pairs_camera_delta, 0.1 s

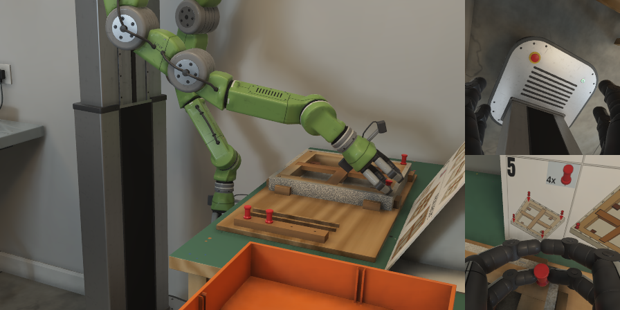R 382 70 1303, 76 64 7, -14 27 -95, 0, tips 18 -8 130, 18 5 130, -18 12 129, -18 -13 130. L -35 262 1758, -6 99 10, -13 9 -99, 126, tips 18 74 147, 18 -74 147, -18 -74 147, -18 74 147. Base. Camera 1308, 2 -96 -28

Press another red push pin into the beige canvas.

R: position x=-7 y=+21 z=+7 rotation rx=+0.2 ry=-0.3 rz=+1.0 thumb thumb_x=+0 thumb_y=+2 thumb_z=-1 index index_x=+0 index_y=-2 index_z=-2 middle middle_x=+0 middle_y=-4 middle_z=+0 ring ring_x=+0 ring_y=+4 ring_z=-1 | L: position x=+1 y=+0 z=+0 rotation rx=+0.1 ry=+0.0 rz=+0.1 ring ring_x=+0 ring_y=+0 ring_z=+0 | base forward=+0 left=+0 turn_left=+0.0
